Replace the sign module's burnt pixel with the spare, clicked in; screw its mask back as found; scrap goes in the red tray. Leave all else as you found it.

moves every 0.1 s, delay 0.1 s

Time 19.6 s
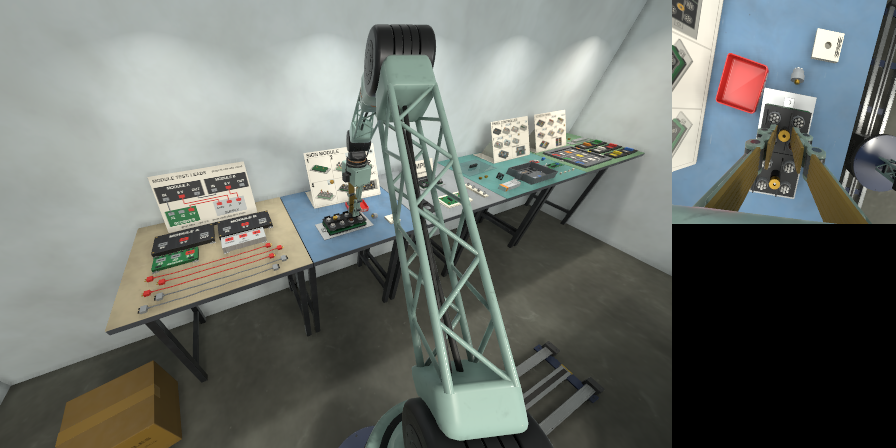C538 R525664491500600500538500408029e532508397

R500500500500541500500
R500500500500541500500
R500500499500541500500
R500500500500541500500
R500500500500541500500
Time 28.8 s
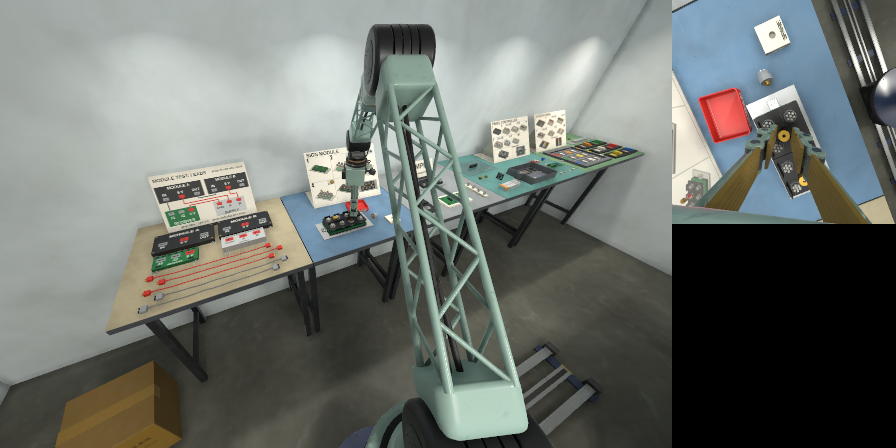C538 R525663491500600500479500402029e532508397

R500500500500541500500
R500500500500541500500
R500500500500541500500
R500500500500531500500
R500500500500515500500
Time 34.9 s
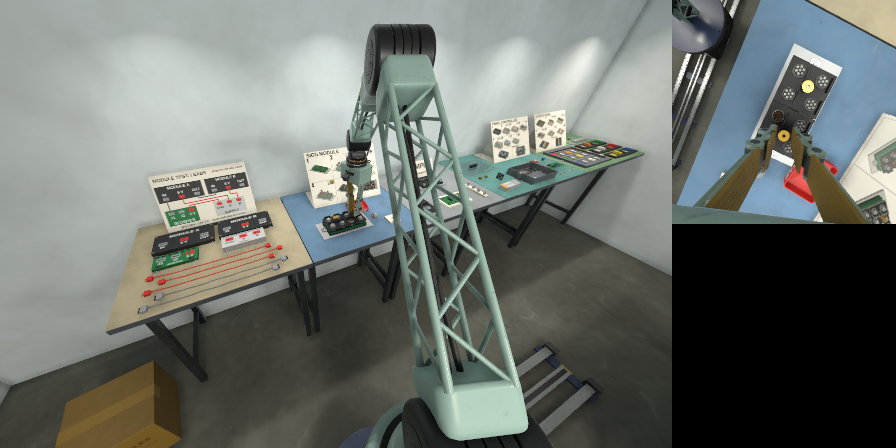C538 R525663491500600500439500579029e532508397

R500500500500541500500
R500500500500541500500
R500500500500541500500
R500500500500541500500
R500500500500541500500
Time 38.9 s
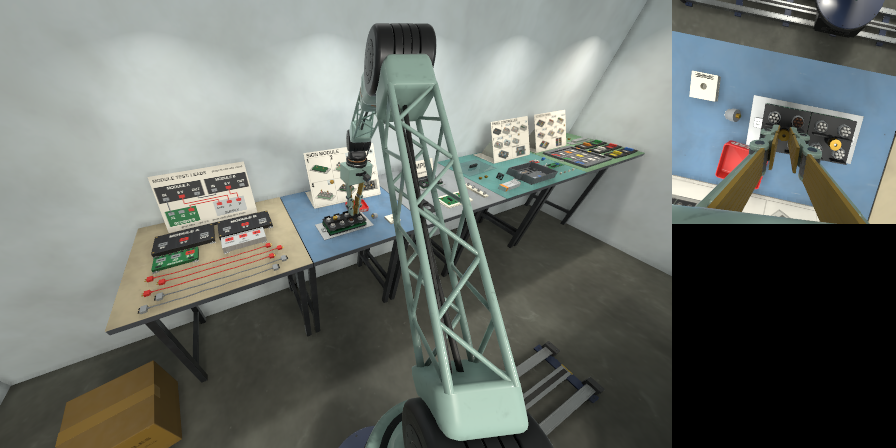C538 R525663491500600500411500454019e532508396

hold
R500500500500483500500
R500500500500465500500
R500500500500458500500
R500500500500458500500
R500500500500458500500
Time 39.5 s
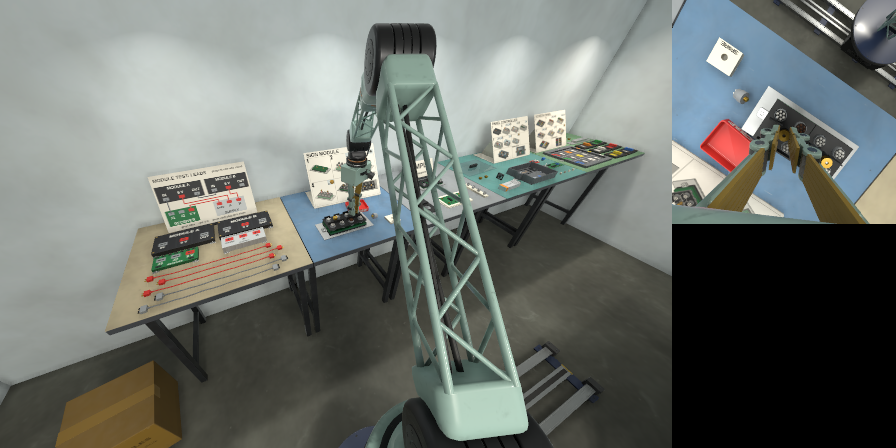C538 R525663491500600500441500419019e532508396

R500500500500458500500
R500500500500458500500
R500500500500458500500
R500500500500459500500
R500500500500458500500
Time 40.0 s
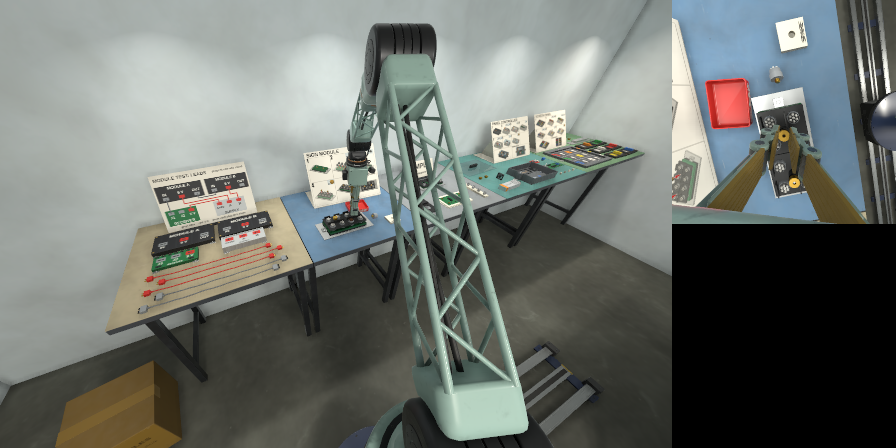C538 R525663491500600500514500401019e533508396

R500500500500458500500
R500500500500458500500
R500500500500458500500
R500500500500458500500
R500500500500458500500
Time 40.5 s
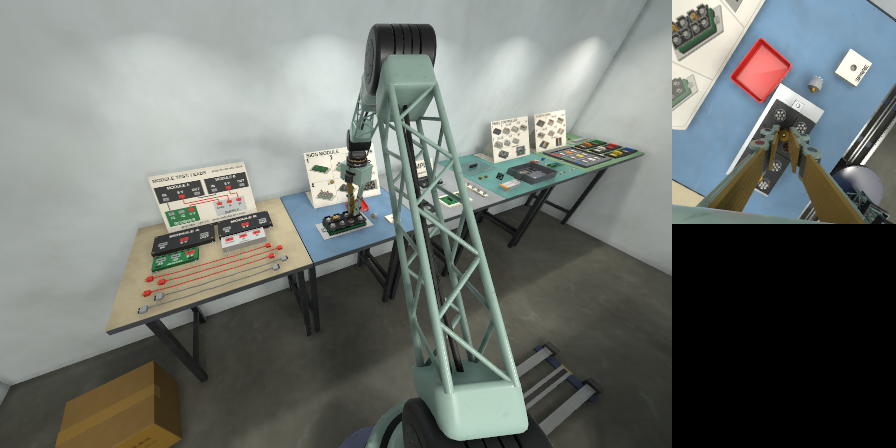C538 R525663491500600500579500439019e533508396

R500500500500458500500
R500500500500458500500
R500500500500459500500
R500500500500459500500
R500500500500458500500
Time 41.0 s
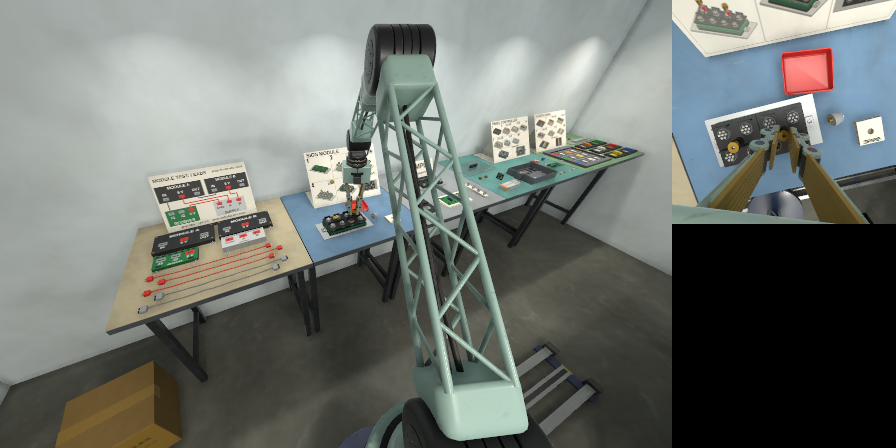C538 R525663491500600500599500511019e533508397

R500500500500458500500
R500500500500458500500
R500500500500458500500
R500500500500458500500
R500499500500458500500
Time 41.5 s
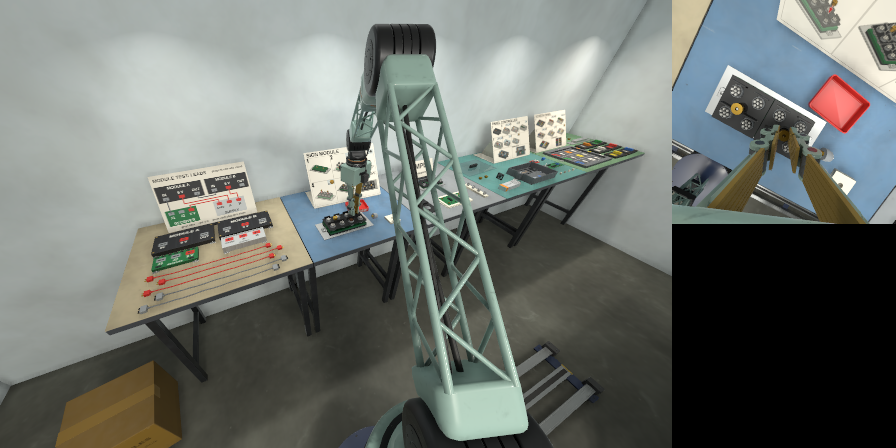C538 R525663491500600500564500577019e532508397

R500499500500458500500
R500499500500458500500
R500499500500458500500
R500498500500458500500
R500498500500458500500
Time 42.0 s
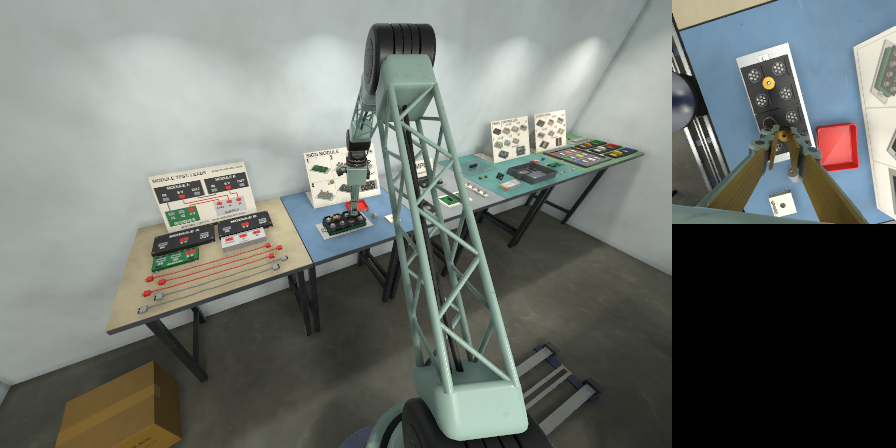C538 R525663491500600500492500600019e532508396

R500499500500459500500
R500500500500459500500
R500499500500458500500
R500499500500458500500
R500499500500460500500
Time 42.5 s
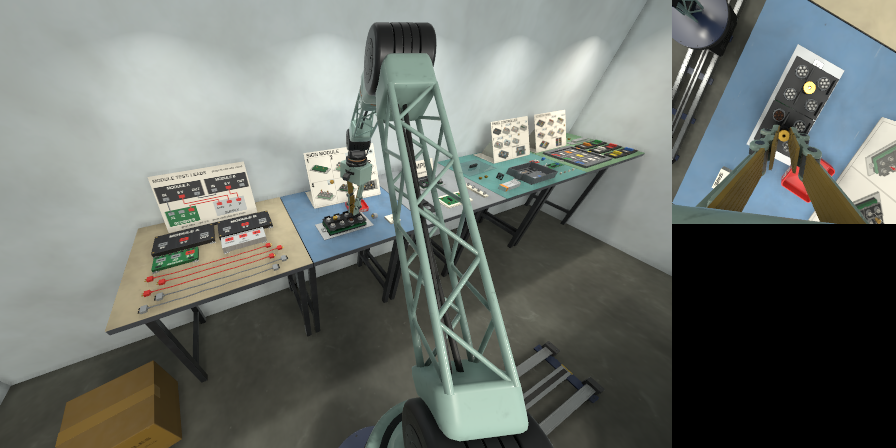C538 R525662491500600500425500566019e532508396

R500500500500474500500
R500500500500489500500
hold
hold
R500495500
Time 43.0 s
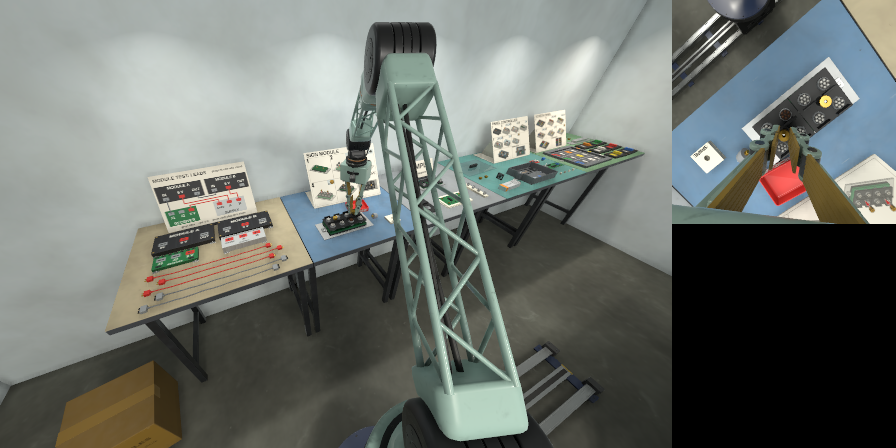C538 R525662491500600500408500539019e532507396

R500490499500502500500
R499485494500507500500
R497485487500513500500
R493489475499522500500
R490493464499529500500
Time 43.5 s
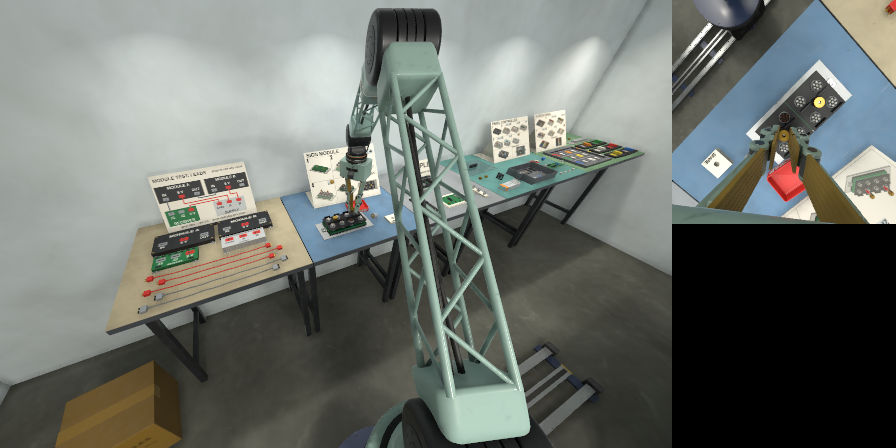C538 R524657487500600501414500552019e532503393

R488497458499534500500
R488500456499536500500
R489508457498537500500
R490518460498536501500
R492529469498536501500
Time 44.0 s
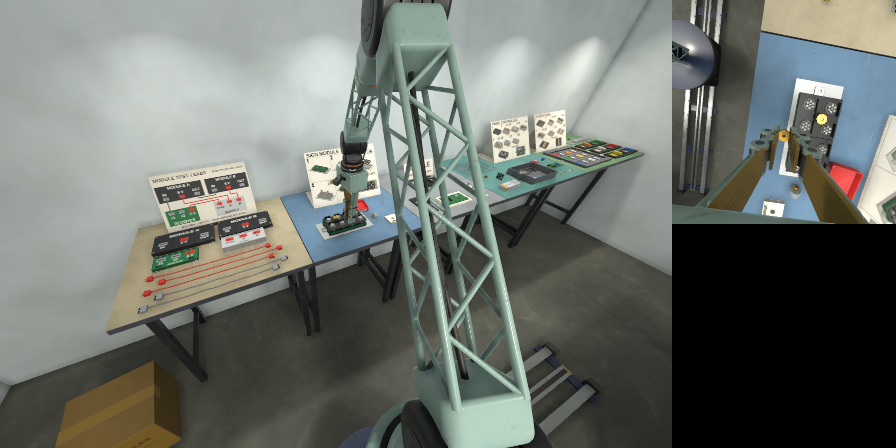C538 R518658466500600502462499592019e529491382

R494536479498535500500
R497537489498527500500
R499531496499518500500
R500522499500509501500
R500515500
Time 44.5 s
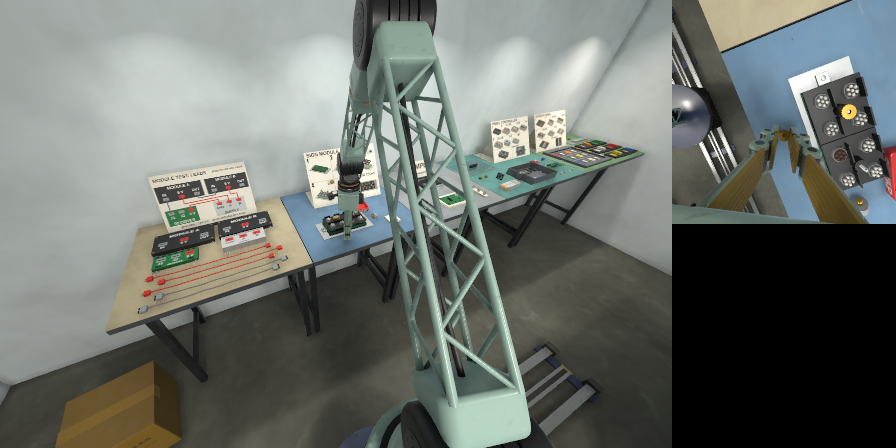C538 R516675458500600499510501600019e525496386

R500508500501501500500
R500505500
R500502500500500500500
hold
hold
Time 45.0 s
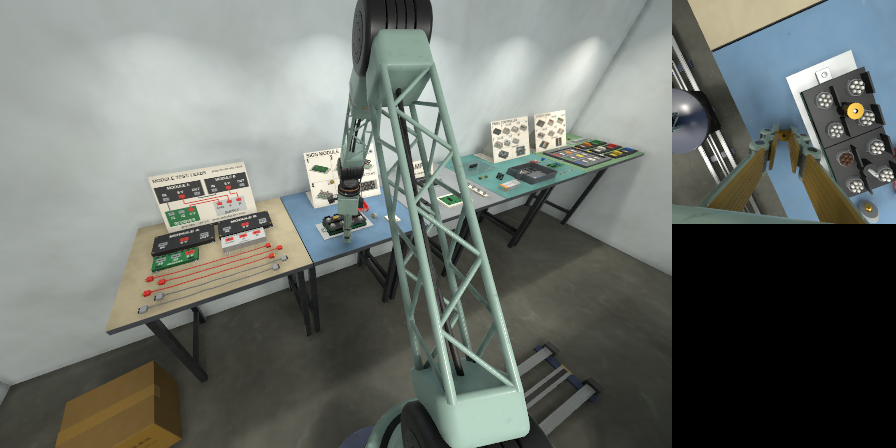C538 R516678458500600500511500599019e525499388

R500501500500500500512
hold
hold
R500500500
R500498500
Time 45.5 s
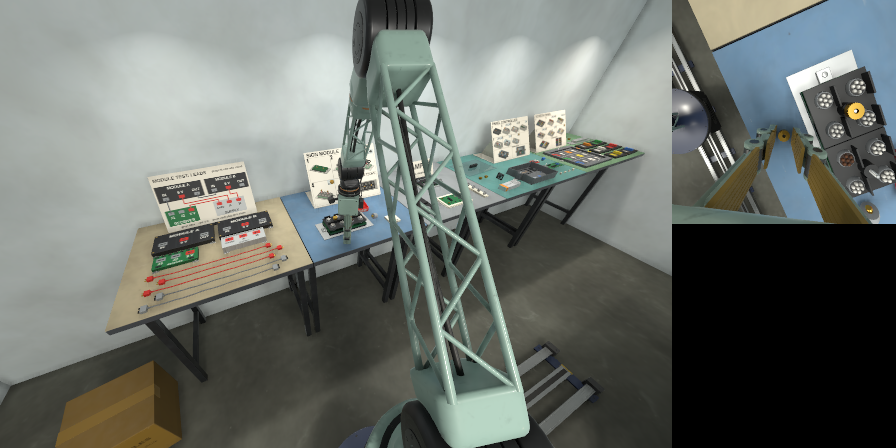C538 R516678458500600500511500599031e526499389

R500494500
R500488500500501500500
R500478500500505500500
R501470502500510500540
R503463508500519500540
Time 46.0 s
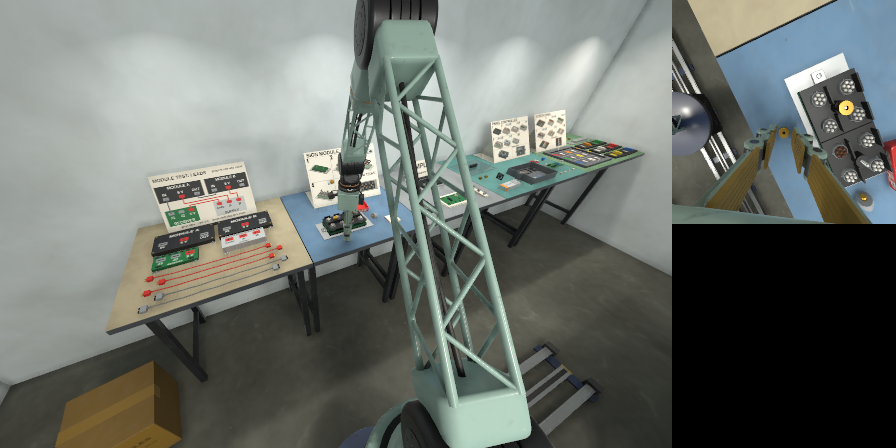C538 R516672458500600500516500599031e526496386

R505460517500528500540
R509467530499532500540
R512478539499533500530
R514492547499534500500
R514500547500534500500
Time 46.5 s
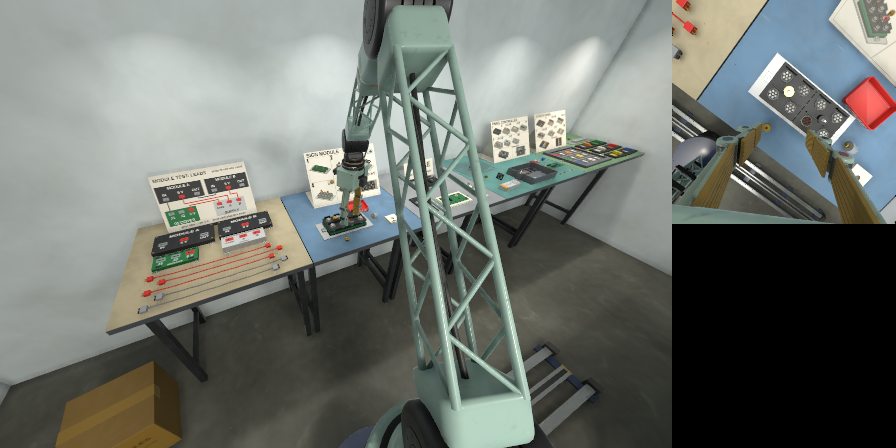C538 R520655471500600500563500578088e529491382

R514507544501530500500
R511513536501525499500
R507518522501517499500
R503522511502510500500
R501520503503505500500
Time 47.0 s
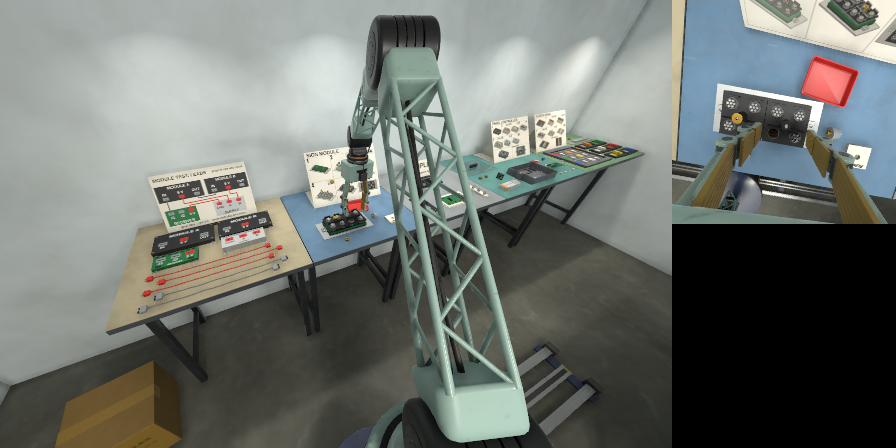C538 R526660488500600498590501543088e533505394

R500516501
R500512500
R500509500
R500506500
R500504500500500500460
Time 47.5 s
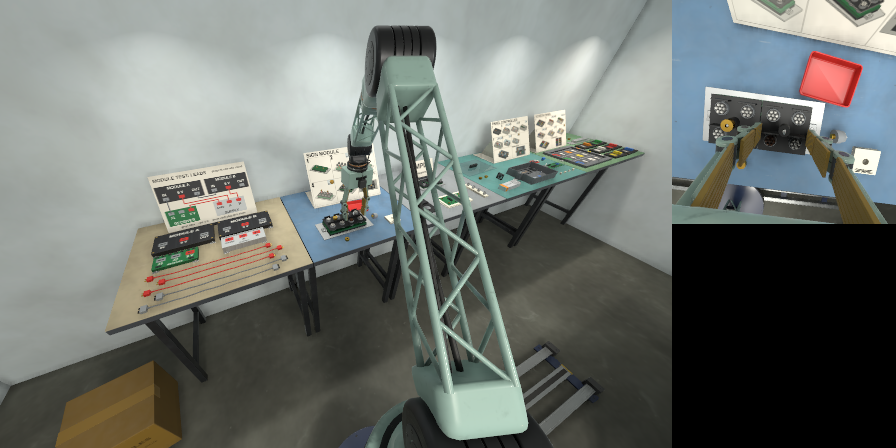C538 R526667489500600500591500540088e533509397

R500502500500500500460
R500501500500500500460
hold
hold
hold
hold
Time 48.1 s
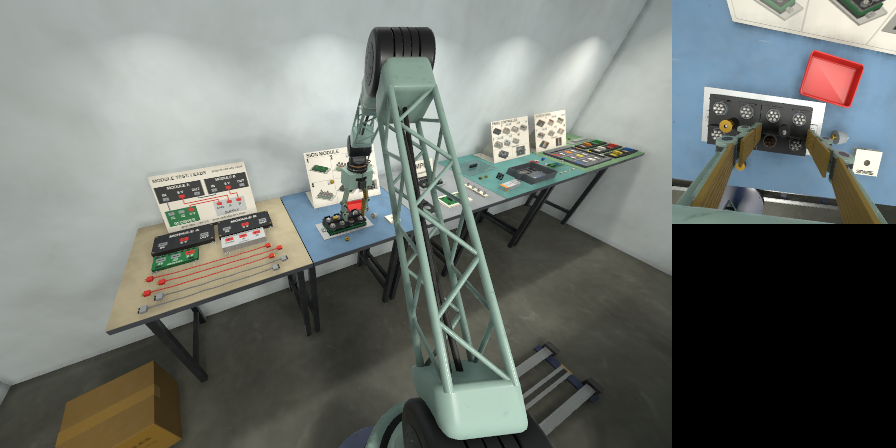C538 R526668489500600500591500540088e533509397

R500500500500500500460
R500500500500500500490
R500500500500500500490
R500500500500500500490
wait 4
R500495500
R500489500
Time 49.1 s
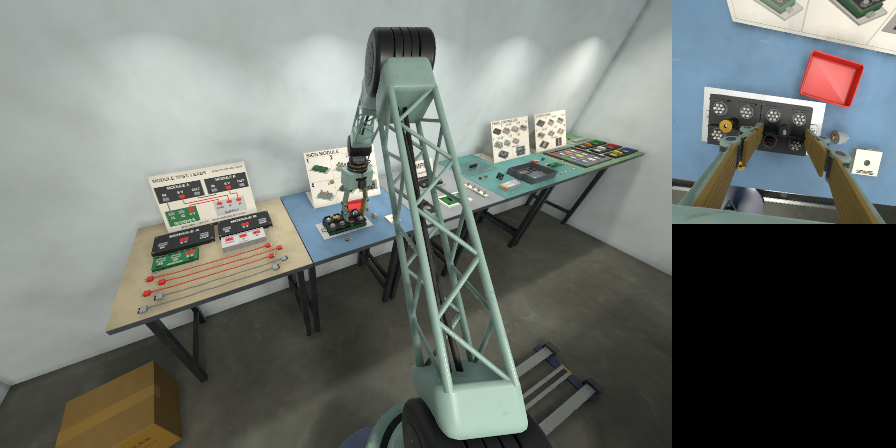C538 R526668489500600500591500540081e533509397

R500482500
R500478500
R501476498
R502477494
R507483485
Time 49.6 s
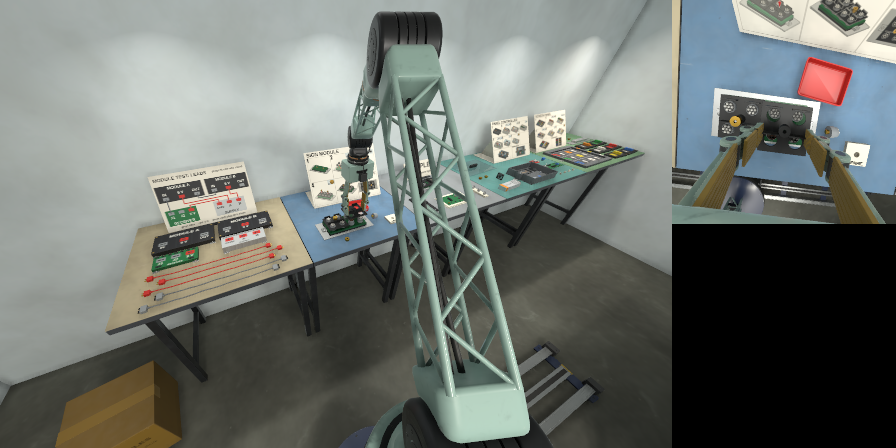C538 R526658488500600501591500540081e533504394

R512487474
R517493463
R520499457
R520510457
R518521463
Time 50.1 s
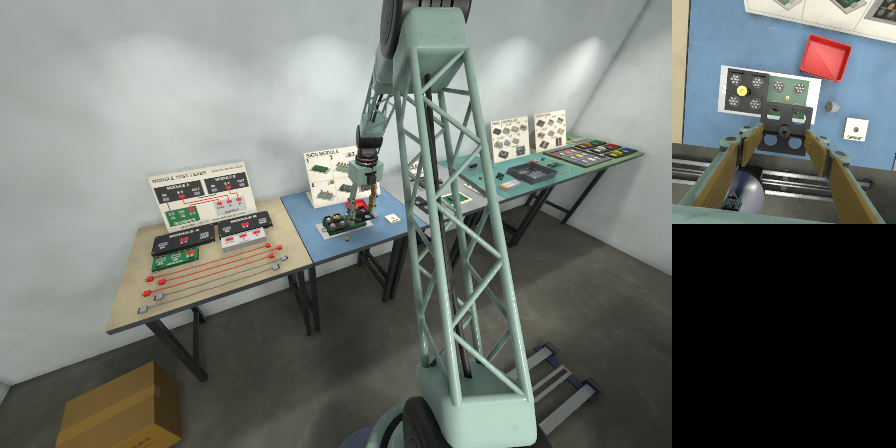C538 R533654472500600502591499540081e537492384

R512534475
R506541486
R502539494
R501529498
R500519500
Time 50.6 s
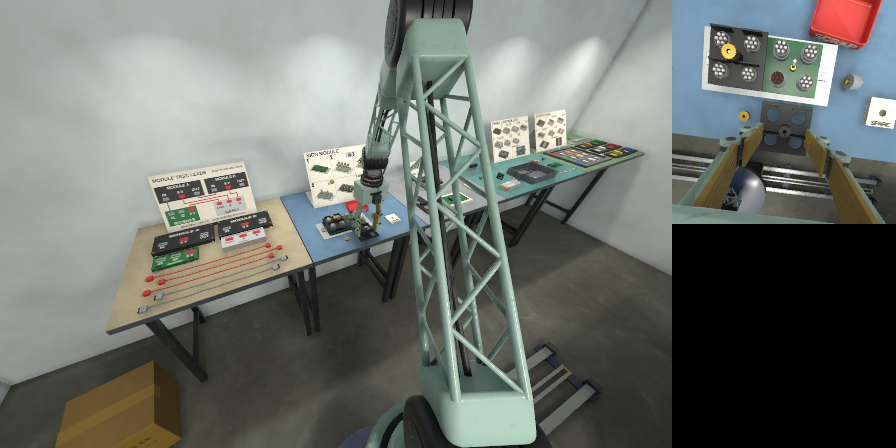C538 R538672462500600499591500541081e540495387

R500513500
R500508499
R500505500
hold
hold
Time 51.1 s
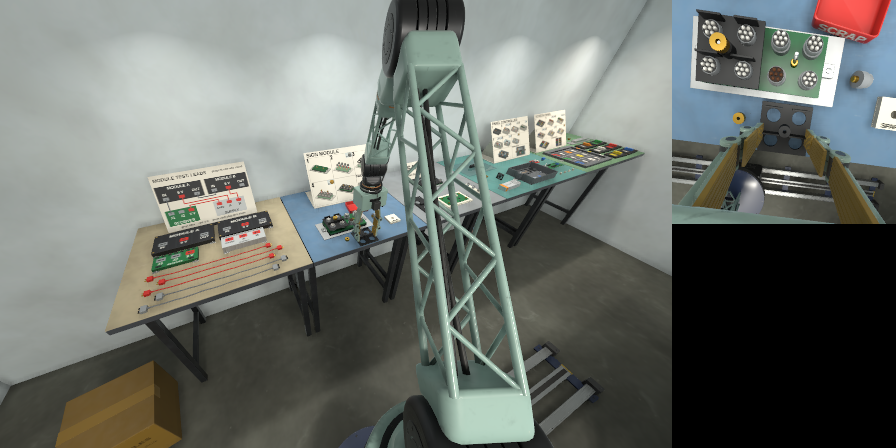C538 R538677462500600500591500541081e540499390

R500500500500500500510
hold
hold
hold
hold
R500495500
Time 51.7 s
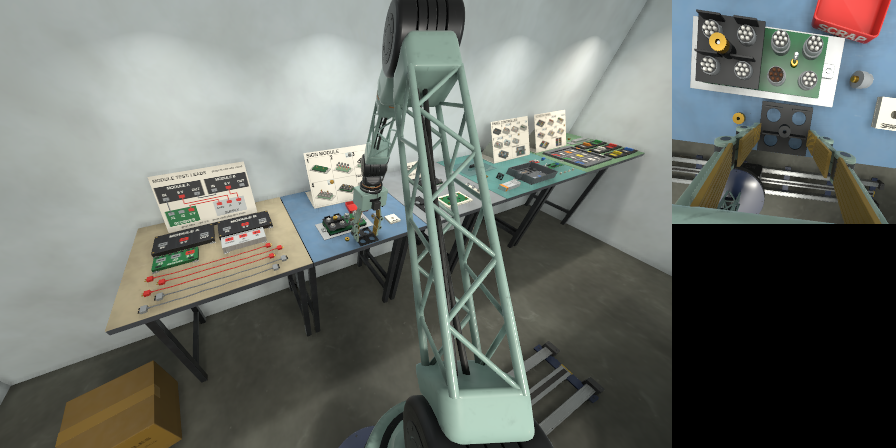C538 R538677462500600500591500540091e540499390

R500488500
R500478500
R499470501500500500460
R494464507500500500460
R489461513499500500460
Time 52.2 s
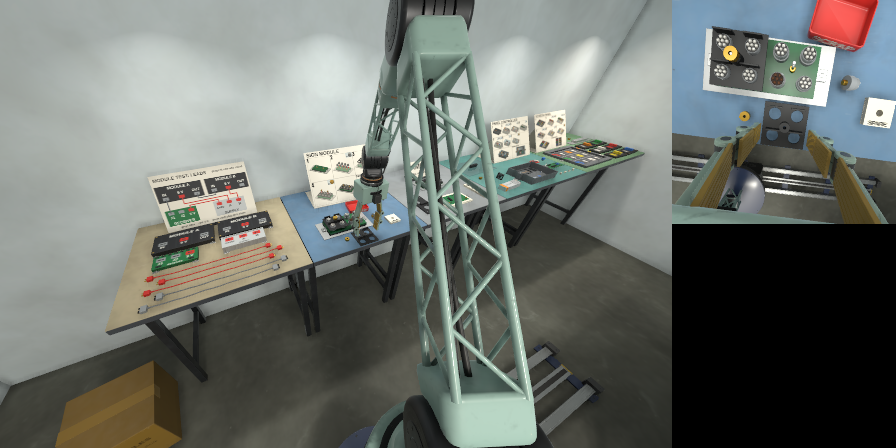C538 R537667462500600501591500540091e540494386

R481471524
R475482532499499500460
R471497536500499500469
R472506535500500500500
R479516526
